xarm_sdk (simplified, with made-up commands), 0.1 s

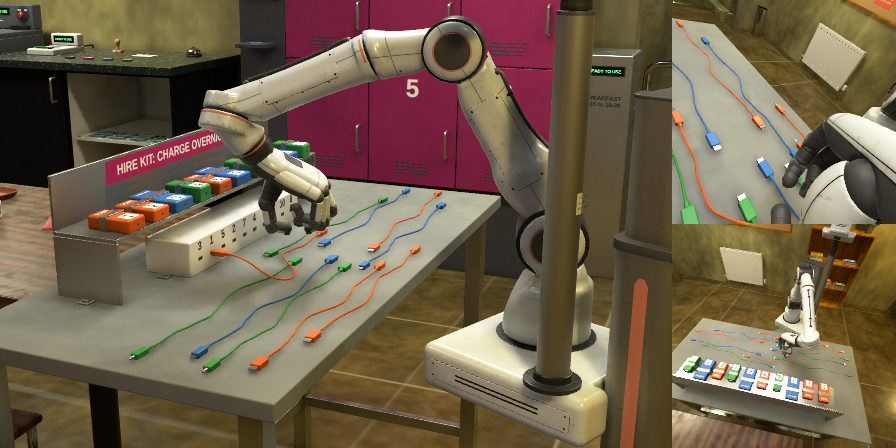R 509 184 888, 17 -10 -98, -56 -83 -1, 10, tips 24 44 155, 25 89 157, 9 62 106, -14 57 94, -30 56 85. Base. Camera -793 1290 1401, 71 -65 -28, -68 -73 0
arm.set_servo_cartesian([508.6, 184.3, 888.0, -179.4, -11.4, -34.3])
arm.set_gripper_position(61)
arm.move_thumb(23.9, 44.3, 154.9)
arm.move_index(24.8, 89.2, 156.6)
arm.move_middle(8.8, 61.7, 105.6)
arm.move_ring(-13.9, 57.2, 93.8)
arm.move_little(-30.0, 55.8, 84.6)
base.move(0.0, 0.0, 0.0)

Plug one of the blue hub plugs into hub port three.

arm.set_servo_cartesian([493.4, 161.1, 881.4, -180.1, -10.9, -50.3])
arm.set_gripper_position(63)
arm.move_thumb(23.9, 44.1, 154.9)
arm.move_index(24.6, 89.3, 156.5)
arm.move_middle(8.7, 61.7, 104.9)
arm.move_ring(-13.9, 57.0, 93.7)
arm.move_little(-30.2, 56.0, 84.2)
base.move(0.2, 0.1, 0.0)
